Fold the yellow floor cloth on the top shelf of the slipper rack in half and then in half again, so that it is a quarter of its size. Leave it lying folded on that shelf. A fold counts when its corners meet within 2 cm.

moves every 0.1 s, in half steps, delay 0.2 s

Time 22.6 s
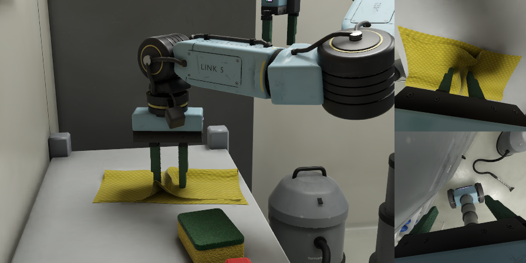C518 R550551581500600499561500579110e598511637 L486590456500600500400500504029e549535416

L502508498498500498490
L502508498500500498491
L504508498500500498495
L504508498500500498495
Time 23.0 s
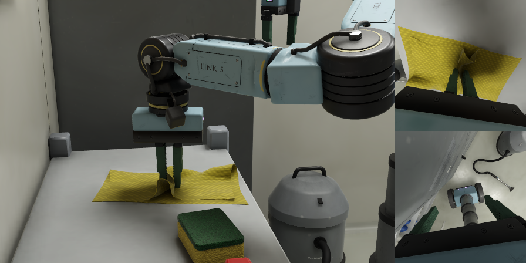C518 R550551581500600499561500579110e598511637 L486590456500600500400500504010e549535416

hold
hold
hold
hold
hold
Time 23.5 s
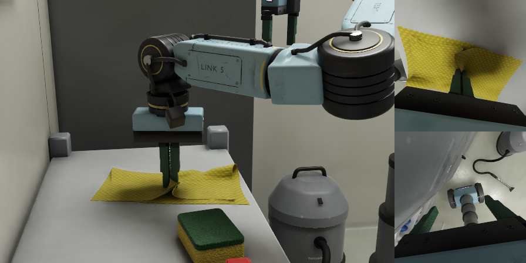C518 R550551581500600499561500579110e598511637 L486590456500600500400500504002e549535416

hold
hold
hold
hold
hold
hold
hold
hold
hold
hold
hold
hold
hold
hold
hold
hold
L502510498
hold
L502508498
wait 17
L502508498500500500540
L502508498500500500540
L502506498498500498540
L500506498498500498536
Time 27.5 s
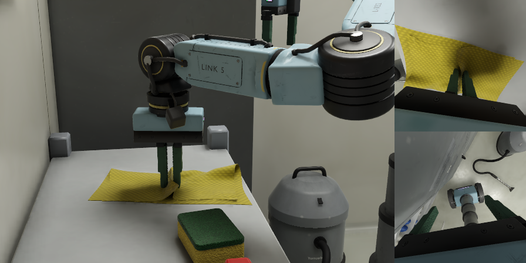C518 R550551581500600499561500579110e598511637 L486590456499600500400499504017e549535416

hold
hold
hold
L502490502
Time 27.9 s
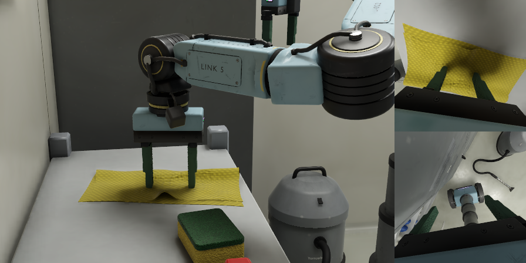C518 R550551581500600499561500579110e598511637 L486590456500600500400500505060e549535416

L502472508500500498497
L503460528
L504462544
L504476542
